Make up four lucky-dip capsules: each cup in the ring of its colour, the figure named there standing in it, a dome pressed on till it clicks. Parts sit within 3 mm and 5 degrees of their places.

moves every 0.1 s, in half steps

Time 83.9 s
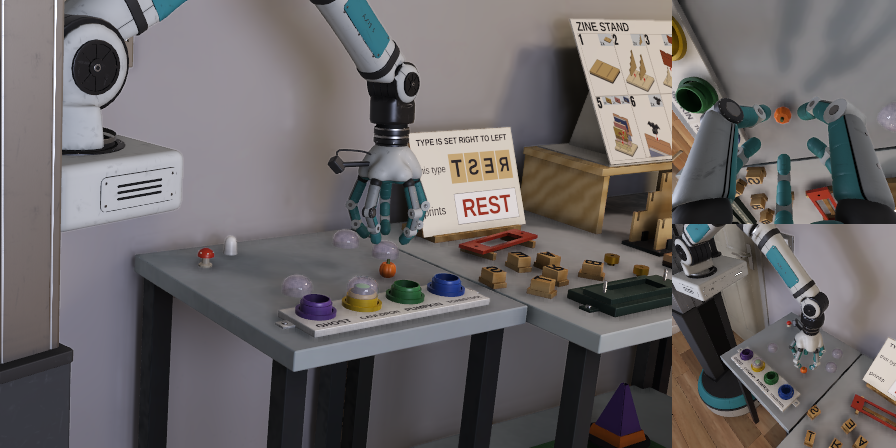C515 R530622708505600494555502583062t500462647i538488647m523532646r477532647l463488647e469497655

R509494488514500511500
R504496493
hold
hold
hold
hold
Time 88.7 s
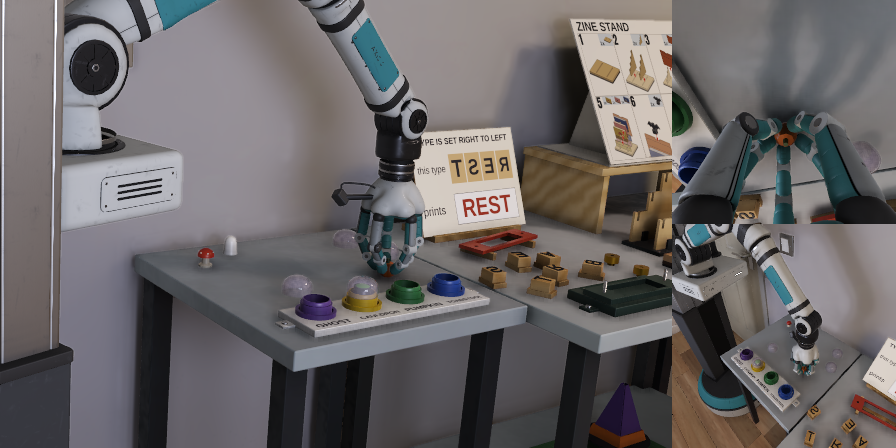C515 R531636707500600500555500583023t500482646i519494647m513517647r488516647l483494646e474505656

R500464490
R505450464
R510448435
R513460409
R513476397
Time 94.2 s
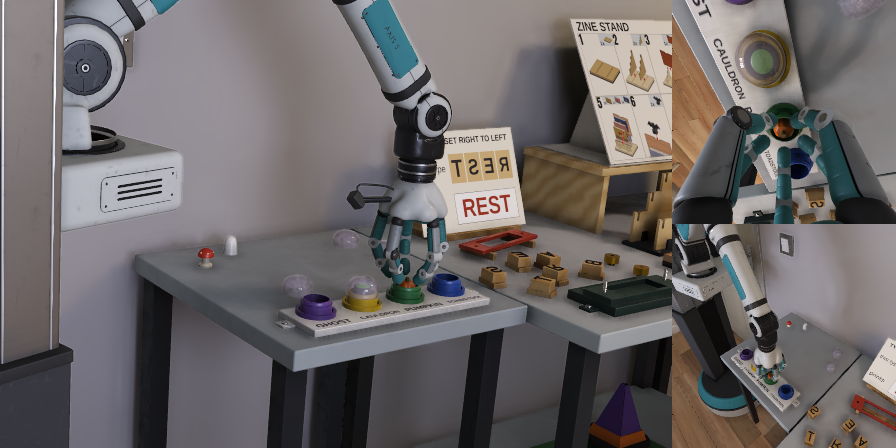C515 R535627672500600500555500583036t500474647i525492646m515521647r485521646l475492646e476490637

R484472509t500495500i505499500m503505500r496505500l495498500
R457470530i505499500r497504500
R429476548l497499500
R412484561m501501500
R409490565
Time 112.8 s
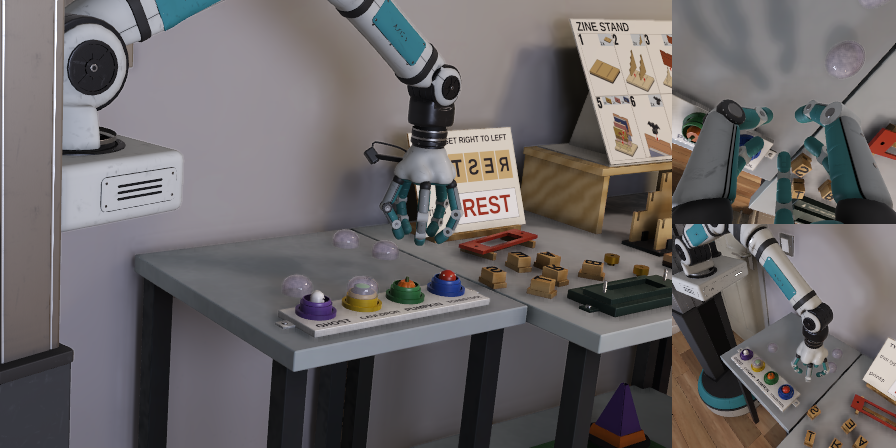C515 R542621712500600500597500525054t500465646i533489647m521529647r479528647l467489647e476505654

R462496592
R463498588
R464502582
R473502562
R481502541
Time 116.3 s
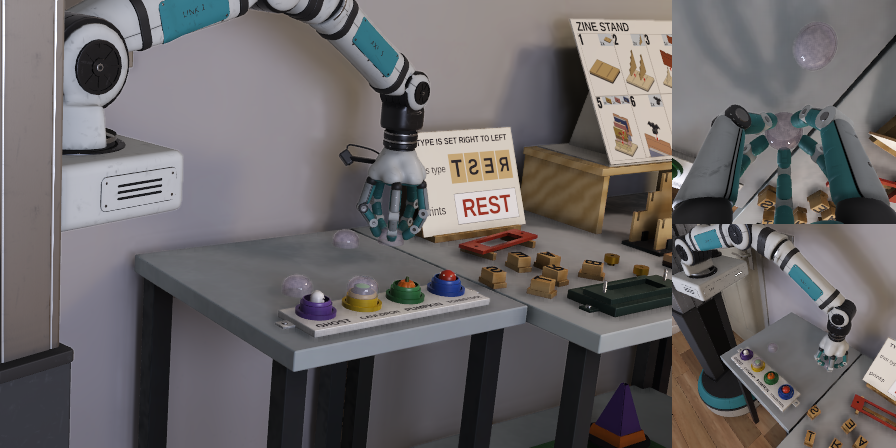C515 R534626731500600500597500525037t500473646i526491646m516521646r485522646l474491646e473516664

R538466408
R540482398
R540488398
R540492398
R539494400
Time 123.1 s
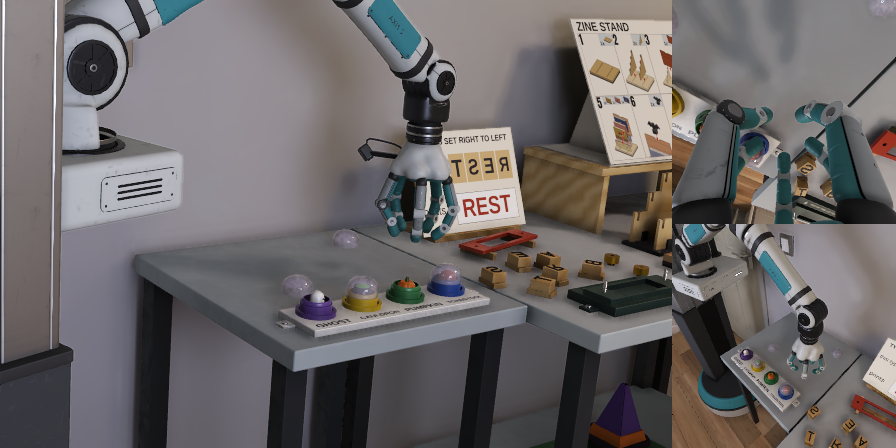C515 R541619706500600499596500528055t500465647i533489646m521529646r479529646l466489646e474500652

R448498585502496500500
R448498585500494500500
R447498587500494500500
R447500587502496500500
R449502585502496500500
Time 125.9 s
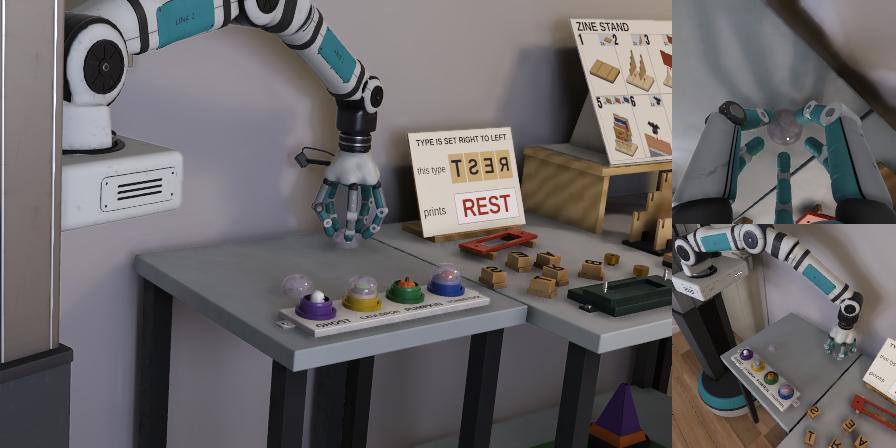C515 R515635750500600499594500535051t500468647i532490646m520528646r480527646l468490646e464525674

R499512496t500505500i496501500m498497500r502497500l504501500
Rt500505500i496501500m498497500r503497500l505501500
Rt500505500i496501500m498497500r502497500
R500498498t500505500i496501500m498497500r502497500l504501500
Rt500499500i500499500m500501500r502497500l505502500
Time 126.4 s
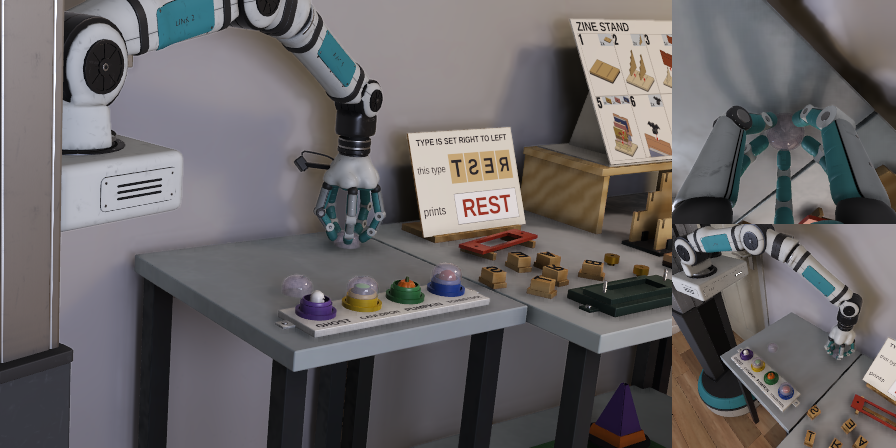C515 R514635750500600500594500535042t500473647i528491647m518525647r482524647l474491647e464526675

Rr500501500
Rt500505498i495501498m498496498r502497498l503501498
Rt500511496i487504495m492490496r507491496l510503495
R501496496t500516494i480506491m488484492r511485492l517506491
R501482496t500516493i478507489m487482490r513482490l520506489
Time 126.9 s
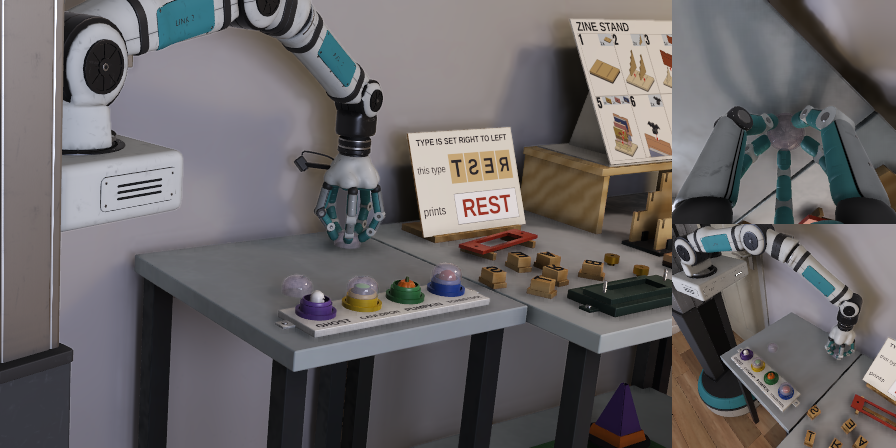C515 R514635750500600500594500535039t500475646i526492646m517524646r483523646l476492646e464526675

R502466490
R507448467i479505490
R515442440r513484490l518506490
R524450415
R527468401
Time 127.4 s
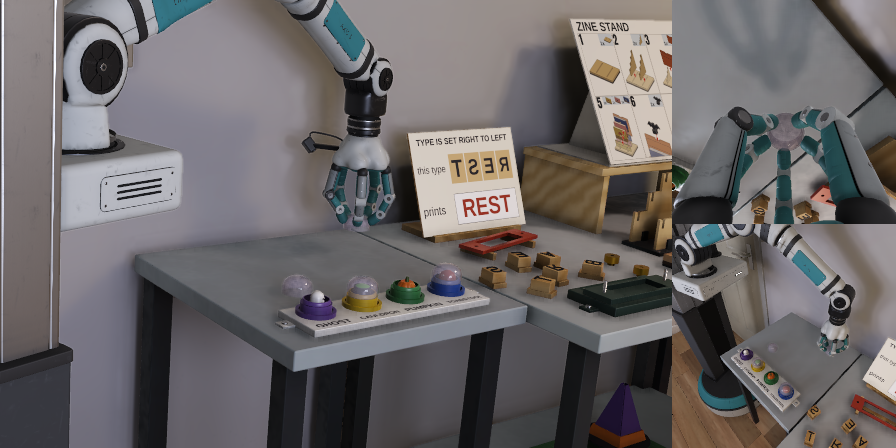C515 R518623736500600500594500535038t500475646i526492646m517524646r484522646l477493646e465510668

R528482394
R528488394
R528490394
R529492392
R527494391
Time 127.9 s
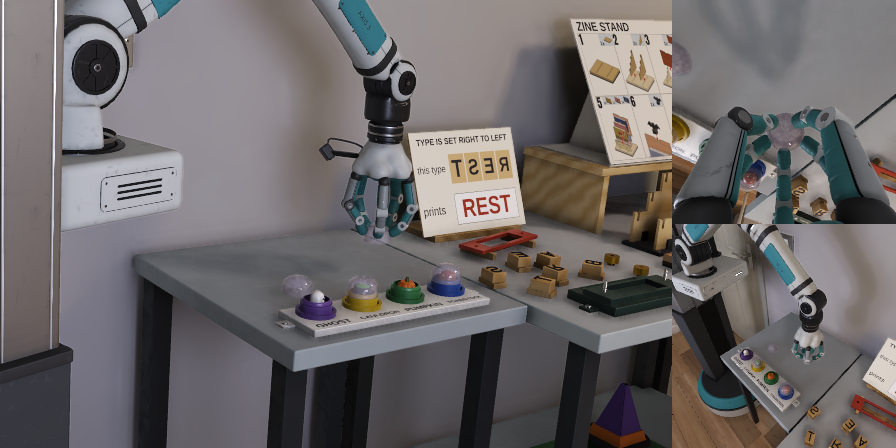C515 R526621708500600500594500535038t500475646i526492646m517524646r484522646l477493646e468495654

R527496391
R528496394
R528498394
R526500395
R524500403
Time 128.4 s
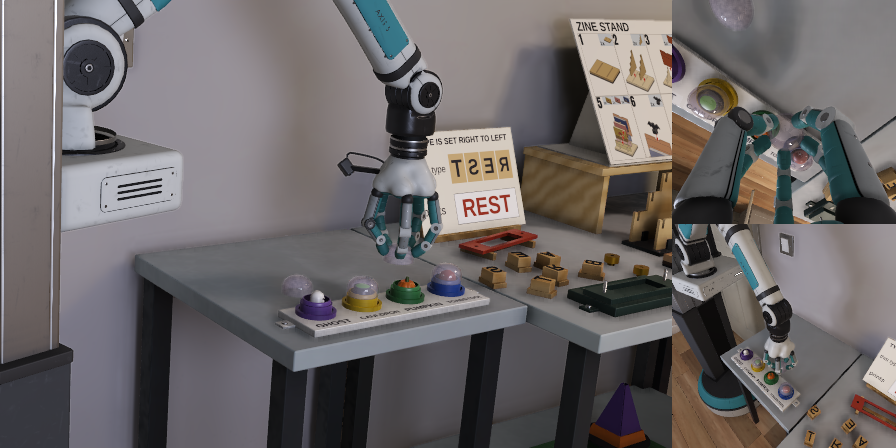C515 R533621680500600500594500535038t500475646i526492646m517524646r484522646l477493646e472488641

R520500424t500515492i479504489m487483490l517506491
R513502448
R506502473
hold
hold
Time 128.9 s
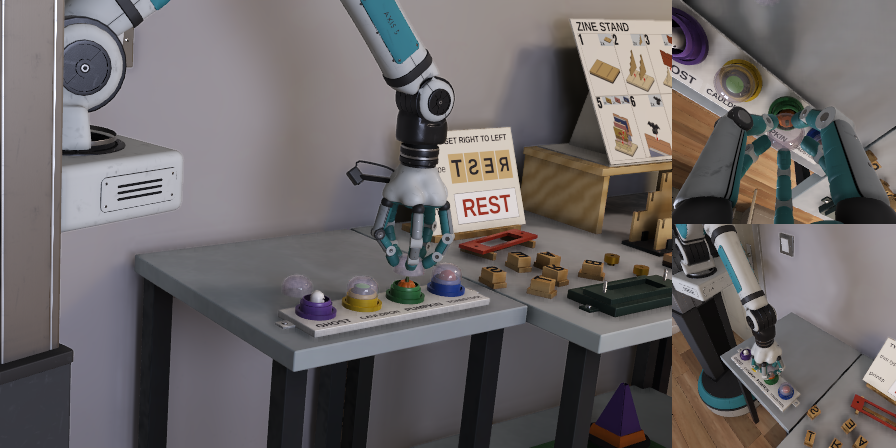C515 R536622671500600500594500535038t500475646i526492646m517524646r484522646l477493646e473486635

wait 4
R498498500
R498498502
hold
hold
hold
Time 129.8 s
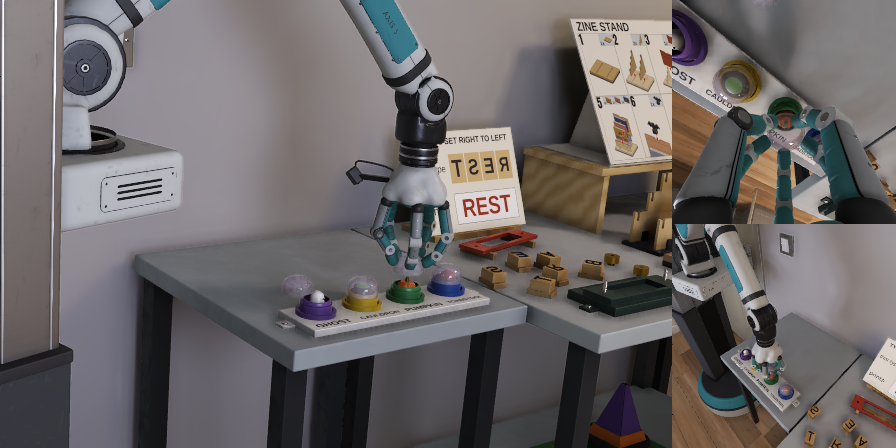C515 R535621671500600500594500535038t500475646i526492646m517524646r484522646l476493646e473486635

R498508500
R498518502
R498524502r514484489l517507491
R498522500
R498516498
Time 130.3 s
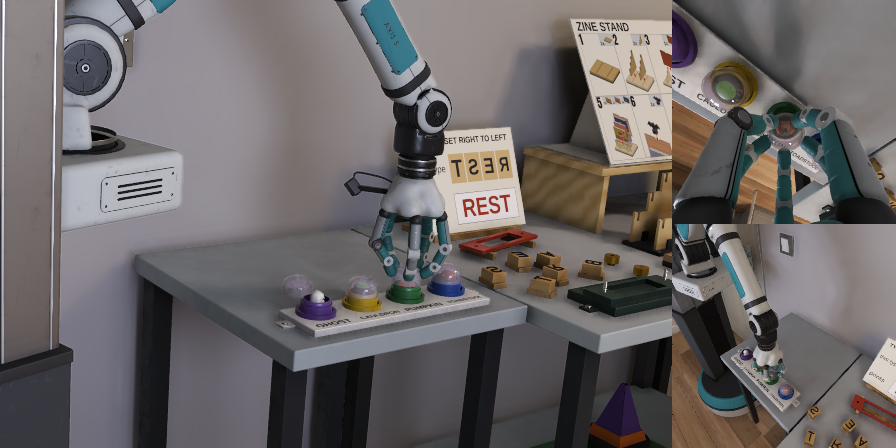C515 R535627672500600500594500535039t500475646i526492646m517524646r484523646l476493646e475489637

R500514498
R500514498
R498516500
R498520500
R498526498m486483489r513485490
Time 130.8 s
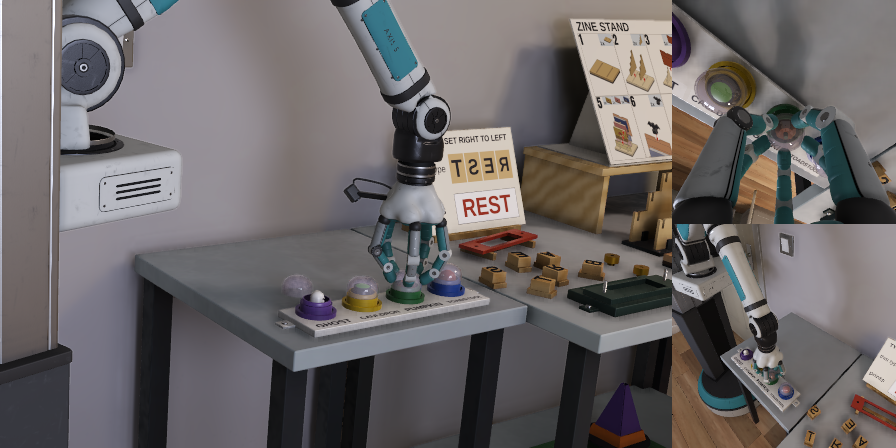C515 R535629672501600500594499535039t500475646i526492646m517524646r484522645l476493646e476490637

R498528498t500515493i479506490m487483490r512484491l519506490
hold
hold
R498510500
R498496500
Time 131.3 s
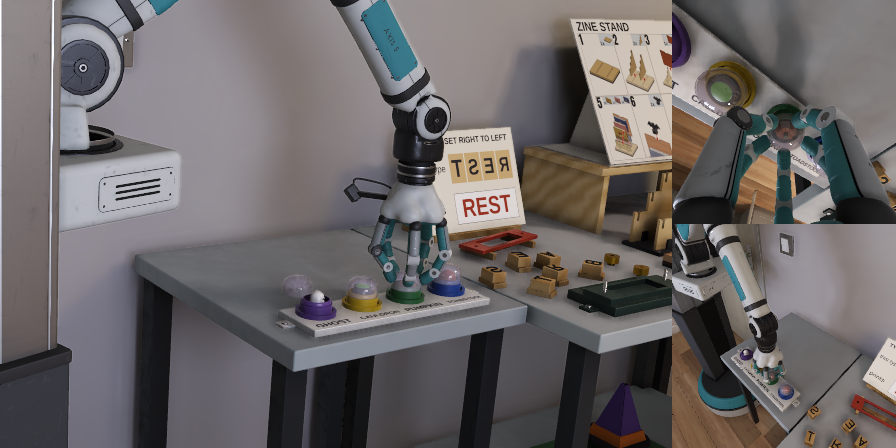C515 R535628672500600500594500535039t500475646i526492646m517524646r484522645l476492646e476490637

R498490500
R498488498
hold
hold
hold
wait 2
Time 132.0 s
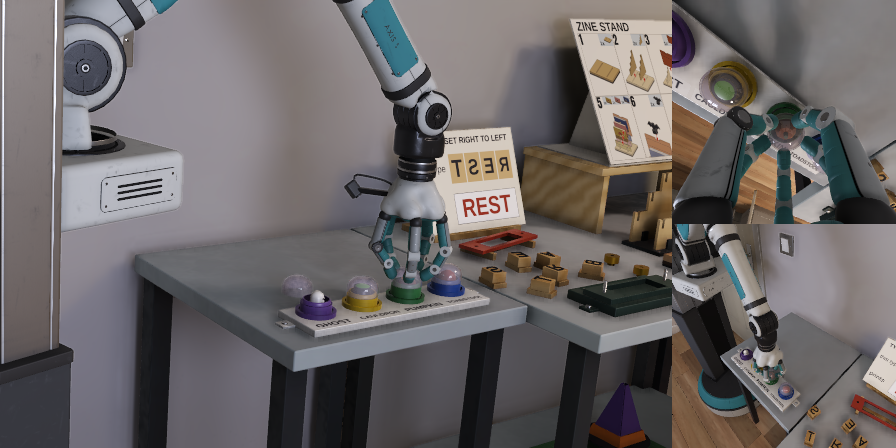C515 R535627672500600500594500535039t500475646i526492646m517524646r484522646l476492646e476489637

R498502500
R498504500
R498506500
R498504498t500511495i484505492m491487493r509488493l514505493
Rt500504498i494502498m497495498r503496498l505502498
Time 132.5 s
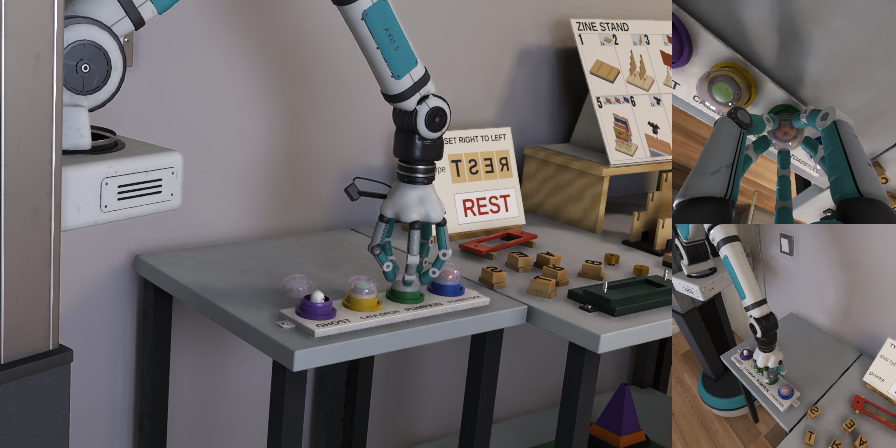C515 R535628671500600500594500535039t500475646i527492646m517524646r483522646l476492646e476490637

Rt500499500i500499500m501500500r500501500l499500500
R498502500i501500500
Rt500499500i501500500m500501500r500501500
R498500498i501500500m500501500l499500500
Rt500497500i502499500m501502500r499502500l498499500
Rt500492500i506497500m504505500r496506500l492497500
Rt500492500i506497500m505506500r495507500
Ri504498500m503504500r497504500
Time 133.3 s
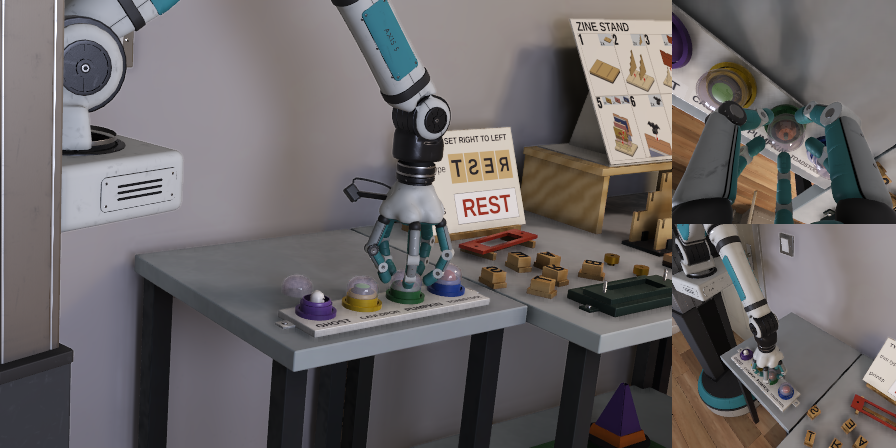C515 R535629671500600500594500535056t500466646i533489647m522530646r479529646l468490646e476490637

Rt500498500i501499500m501501500
R500496500m499499500r501499500
R500484500m498498500
R494470499m498498500
R471458502
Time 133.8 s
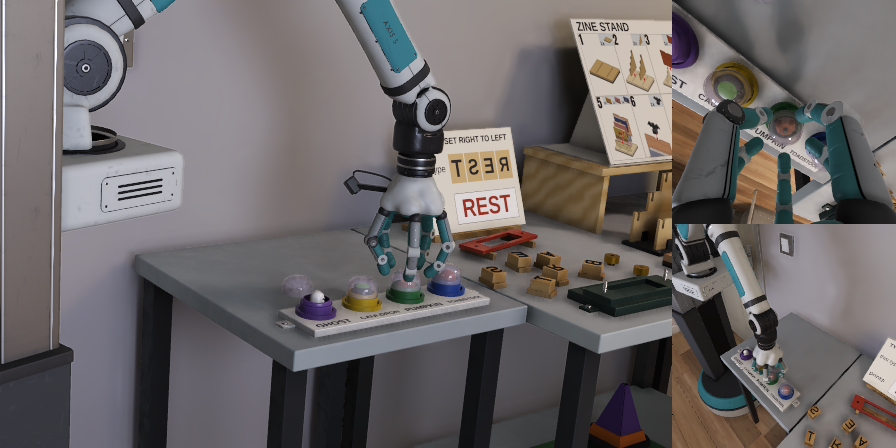C515 R535626672500600500594500535056t500465646i534489647m521530646r479529646l466489646e475488637

R444456505
R420468510
R406482511
R399494512
R399498512
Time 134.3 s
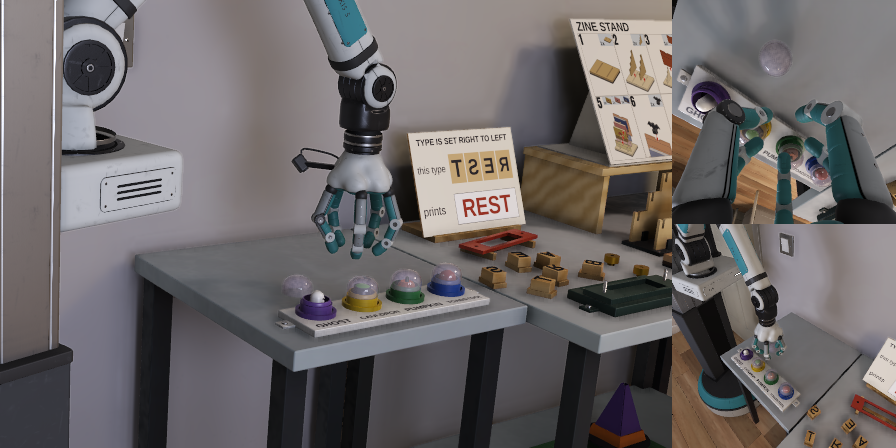C515 R511619675501600500594500535055t500465646i534489647m520529646r479529646l466489646e462477636

R402504510
R410508510
R431512506
R456510505
R479506502
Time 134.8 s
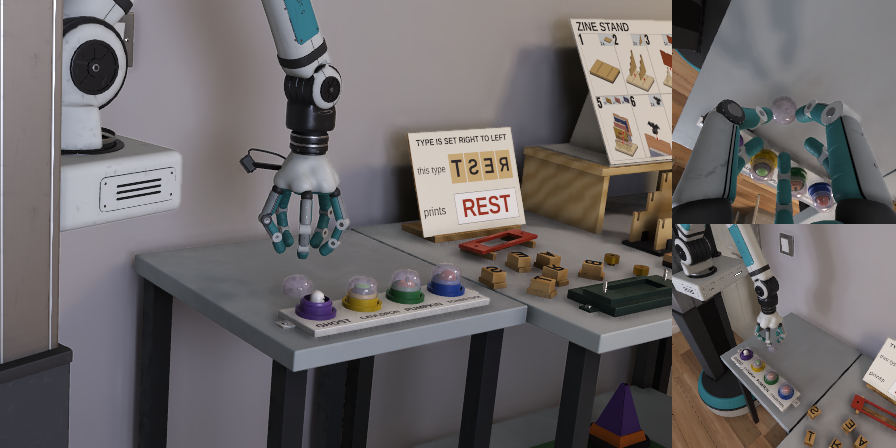C515 R493621677501600499594500535055t500465646i534489647m520529646r479529646l466489646e453473638

hold
hold
hold
hold
hold
R498514498
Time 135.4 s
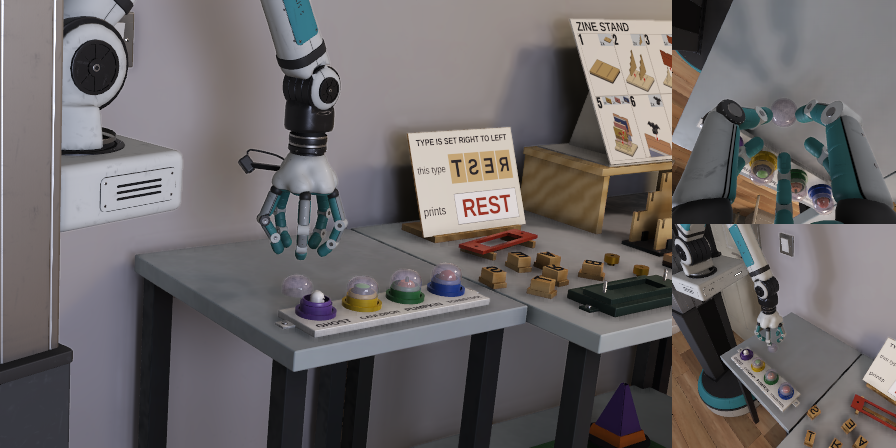C515 R493622677500600500594500535055t500465646i534489647m520529646r479529646l466489646e453473639

R500532498
R500550498
R500558498t500501500i498501500m500499500l501500500
R499548496t500505500i495502500m498496500r502497500l504501500
R498530498
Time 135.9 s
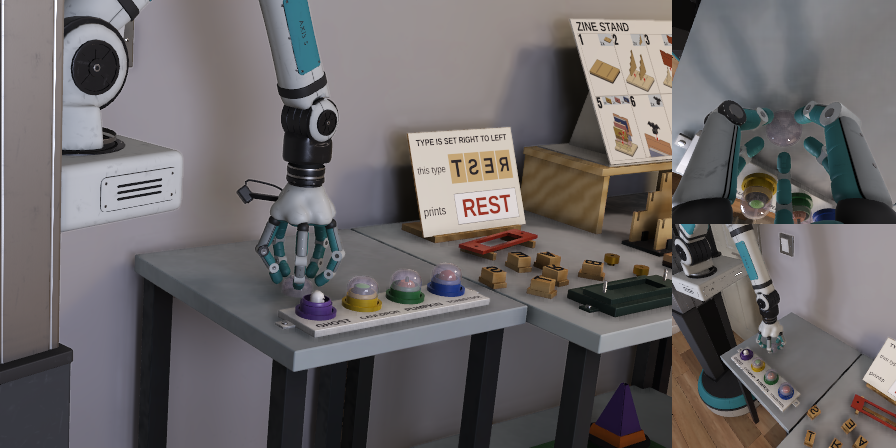C515 R493634677500600500594500535051t500467647i531490647m520527646r480528646l468489646e459481645

R500512498t500505500i495502500l504501500
Rt500505500i495502500m498497500r502497500l504501500
R500498498t500505500i495501500m498497501r502497501l504501501
Rt500505500i495501500m498497501
Rt500499500i499500500m497496500r499501500l504502500
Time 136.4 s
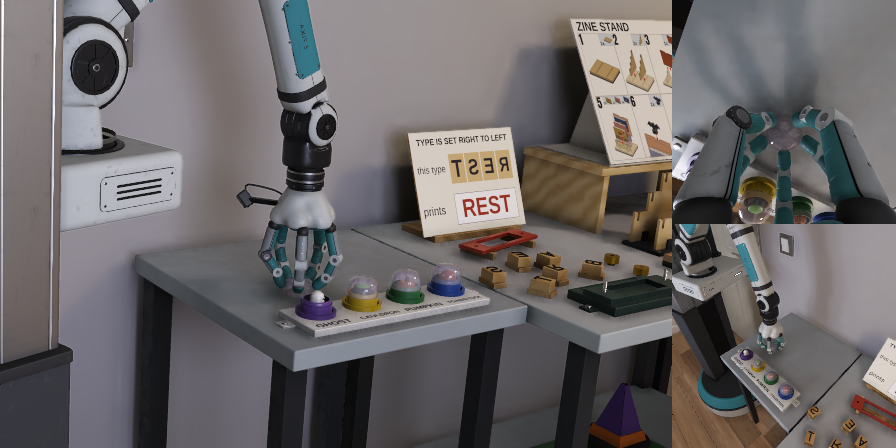C515 R493635677500600500594500535043t500473647i527492647m518524647r482525647l472491647e460482645

Rt500505497i492502496m495494496r504494496l507503496
Rt500511495i484505492m491488493r509487493l515505493
Rt500516492i478507488m488483489r513482490l521507489
R500496498t500515493
R501484496
R500468492
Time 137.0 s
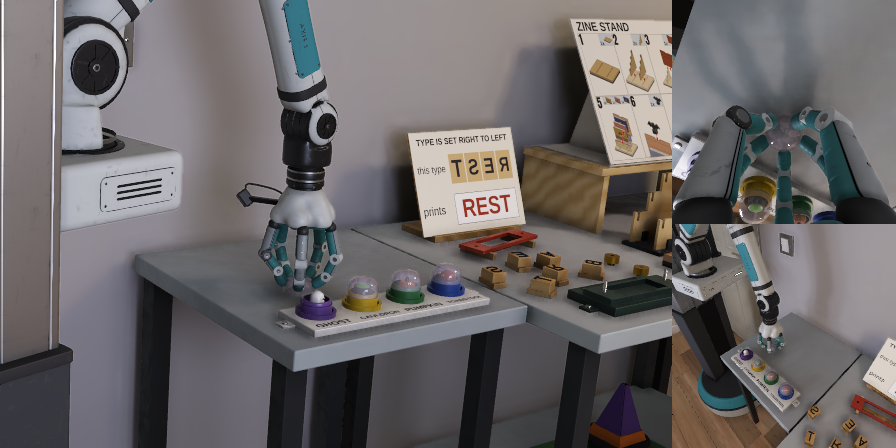C515 R493634677500600500594500535038t500475646i525493646m516522646r483524645l474491646e460481645

R503448476i480505489
R509436455
R515446428
R521466408
R522484403
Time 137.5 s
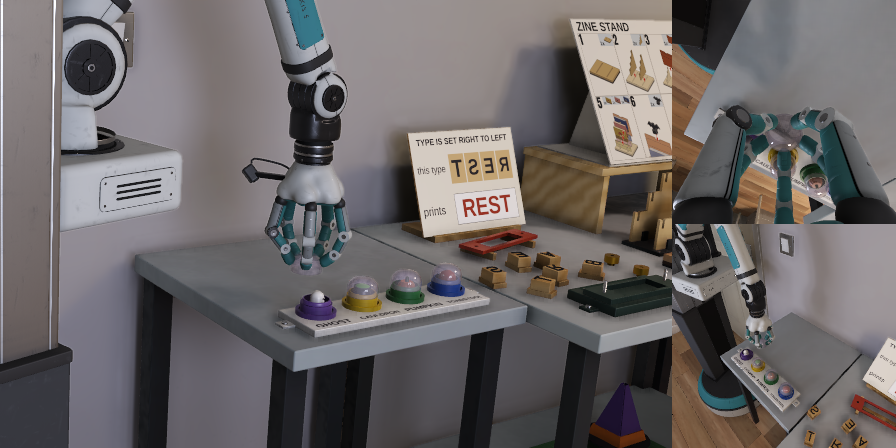C515 R496622663500600500594500535038t500475646i525493646m516522646r483524645l474491646e455471632

R522494406
R515500428
R510502451
R503502474
R500500490
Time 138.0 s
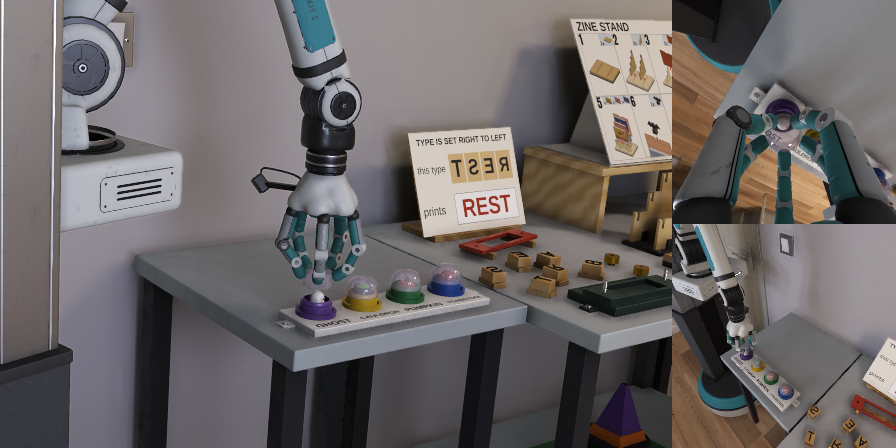C515 R500622647500600500594500535038t500475646i525493646m516522646r483524645l474491646e457470624

hold
hold
hold
R500508500
R500518500
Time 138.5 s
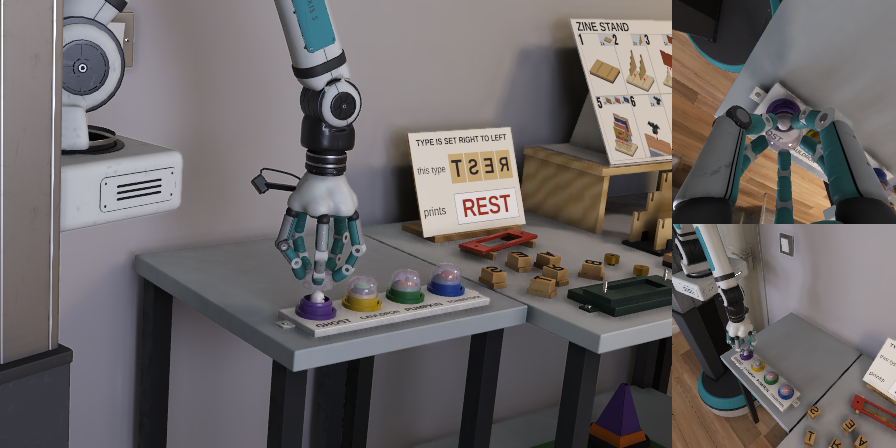C515 R500622647500600500594500535039t500474646i525493646m516522646r483524645l474491646e457470624

R500522500
R498522498
R498518498i480504490r511483491l520507489
R498514498
R498514498
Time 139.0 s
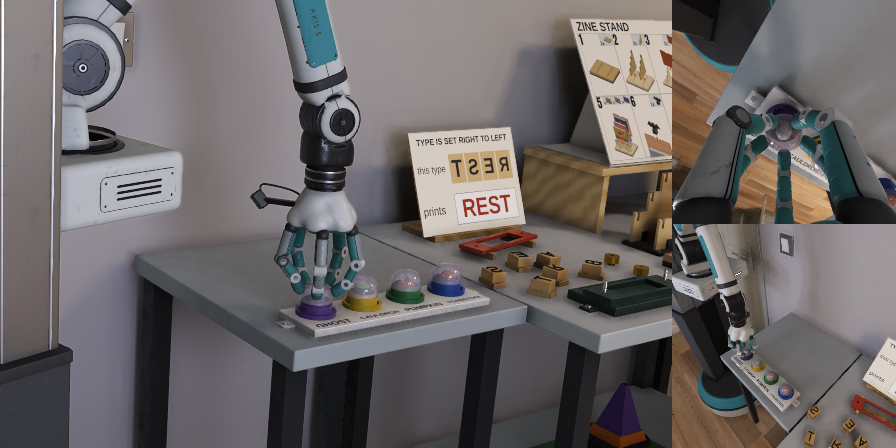C515 R500628647500600500594500535039t500474646i525493646m516522646r483524645l474491646e462473627

R498516498
R498520498
R498526500i480506489m488484490r512484491l519507490
R498528500
hold
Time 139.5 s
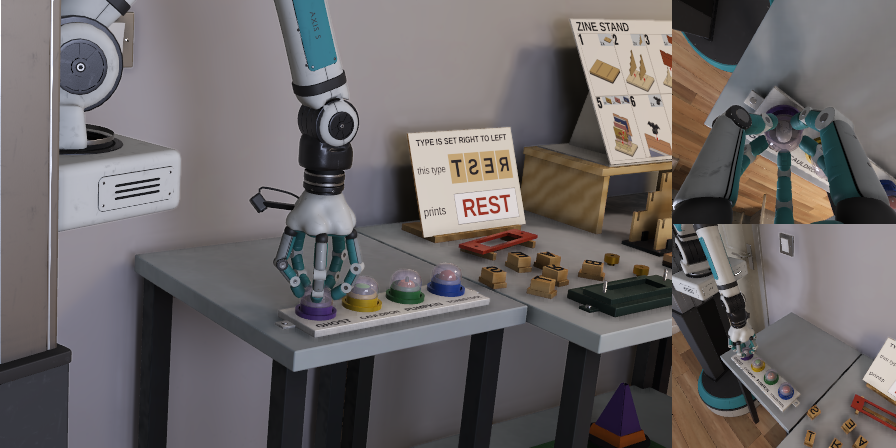C515 R500629647501600500594499535039t500474646i525493645m516522645r483524645l474491645e463474627

hold
R500510498
R500496498
R498490498
R498488498
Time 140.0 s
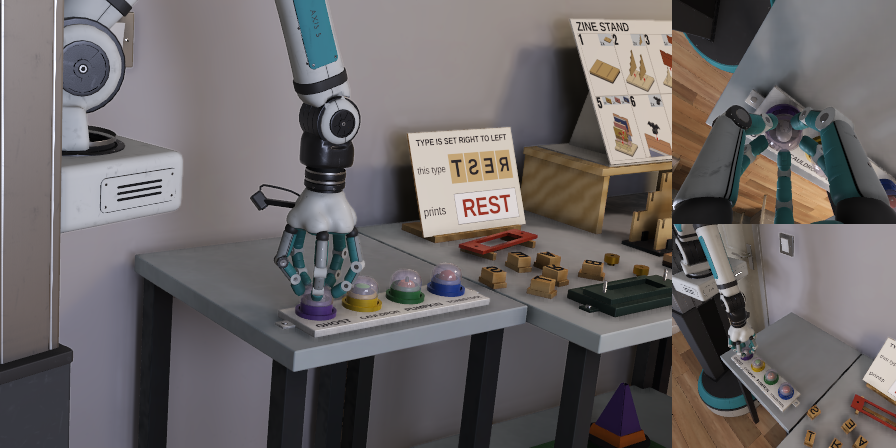C515 R500628647500600500594500535039t500474646i525493645m516522645r483524645l474491646e461473627

R498490500
hold
hold
R500498498
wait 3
R498502498
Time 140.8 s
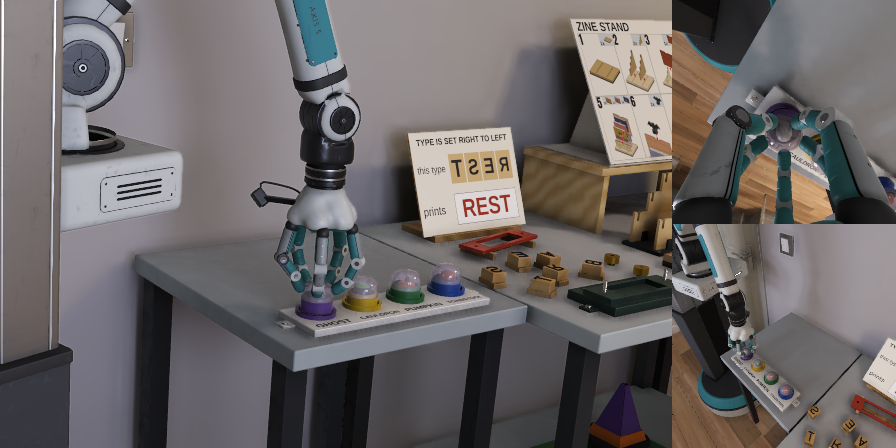C515 R500627647500600500594500535039t500474646i525493645m516522645r483524645l474491646e461473626

R498506498
R498506498
R500504498t500511495i485504493m491488493r509487494l515505493
Rt500504498i495501498m497496498r503496498l505502498
R498502498t500499500i501500500m501500500r500501500l499500500
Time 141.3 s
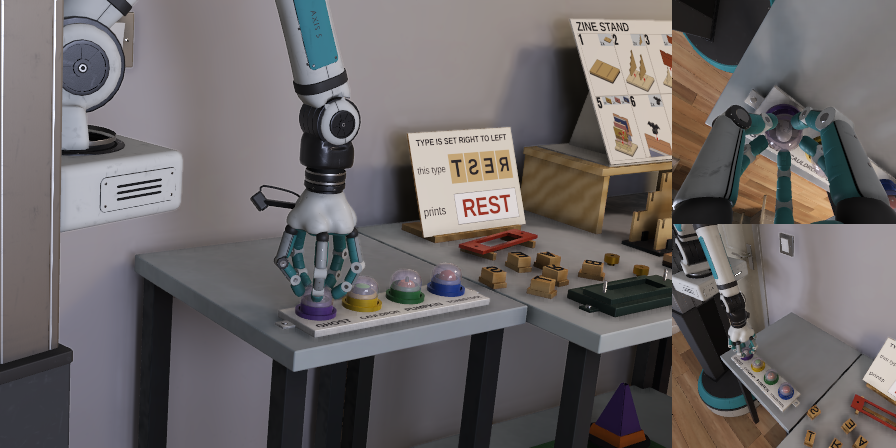C515 R500628647500600500594500535040t500474646i525493646m516523646r483524646l474491646e462473627

hold
Rt500499500m500501500r500501500
Ri500500499l499500500
R498500500t500497500i502499500m501502500r498502500l497499500
Rt500493500i506497500m503504500r496505500l494498500
Rt500493500i506497500m504505500r495506500l494498500
Ri505498501m503503501r497503501l497499501
Rr500500501
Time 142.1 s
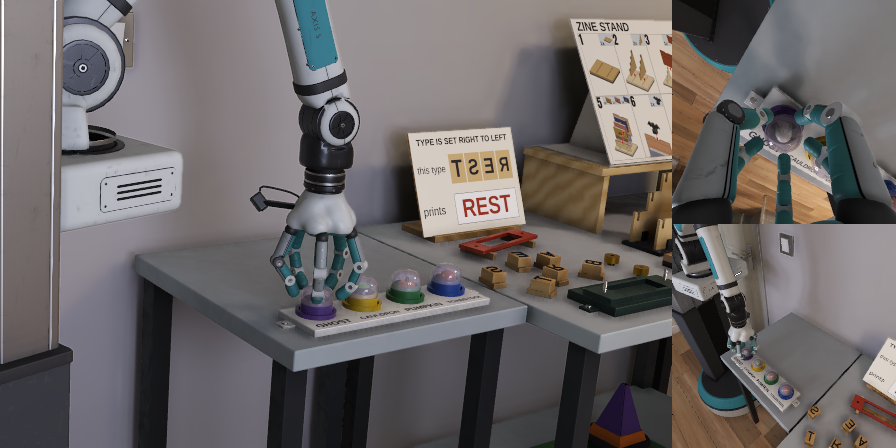C515 R500629647500600500594500535056t500465646i532490646m520528646r478531646l467489646e462474627

R498496498t500500501i501499501
R498484498r502498500
R498468498
R498444498
R495424495
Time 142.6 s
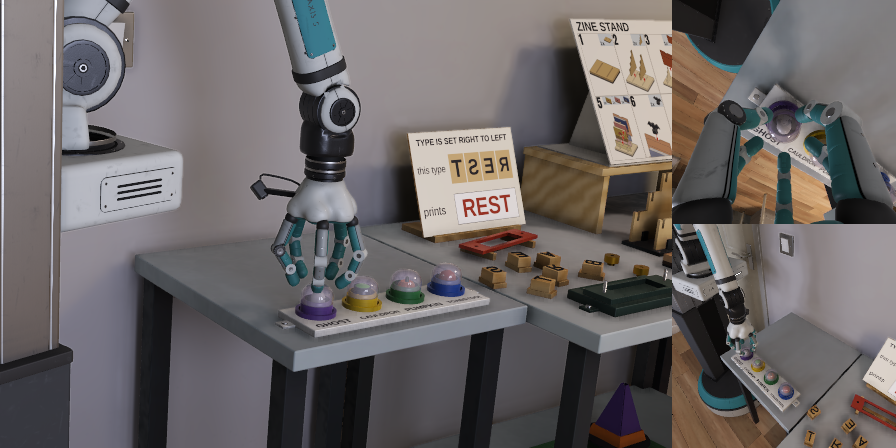C515 R500624647500600500594500535055t500465647i534489647m521529647r479529647l467489647e457470624

R486416491
R478420487
R476444487
R478468487
R488488491
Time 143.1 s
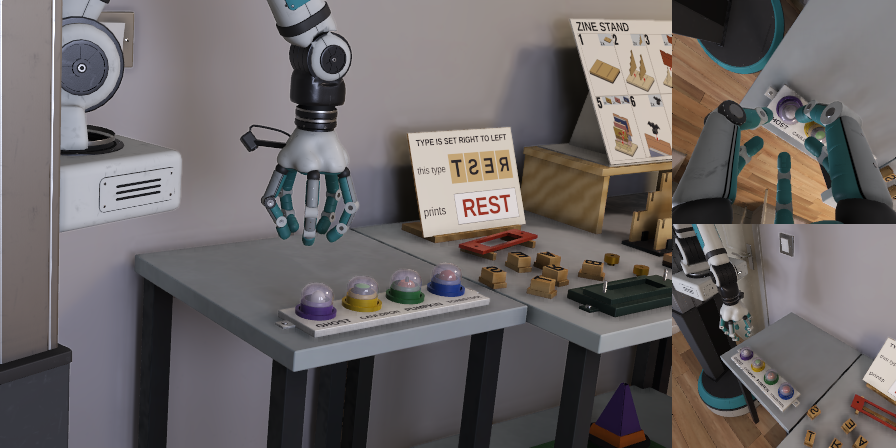C515 R495605644500600500594500535054t500465647i534489647m521529647r479529647l467489647e441461615

hold
R500500498
hold
hold
hold
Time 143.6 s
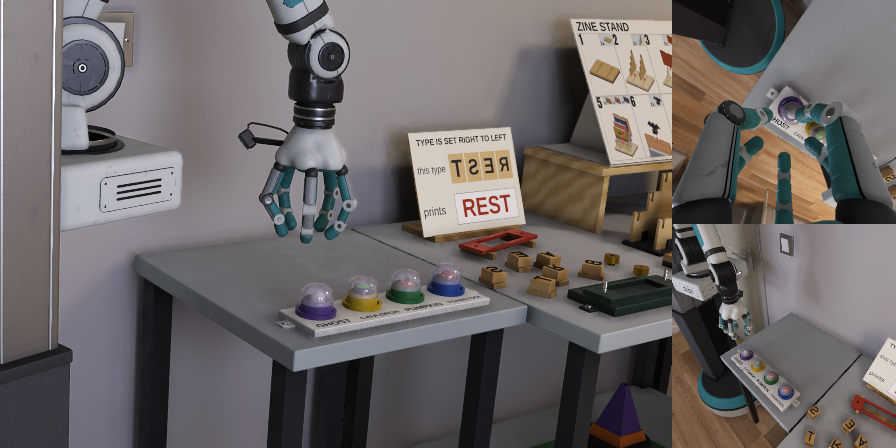C515 R494605644500600500594500535054t500465647i534489647m521529647r479529647l467489647e440461615

hold
hold
hold
hold
hold
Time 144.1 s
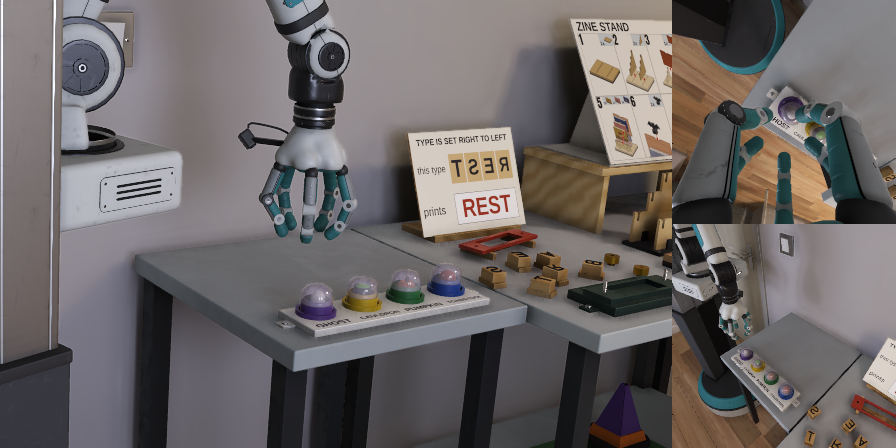C515 R494605644500600500594500535054t500465647i534489647m521529647r479529647l467489647e440461615

done
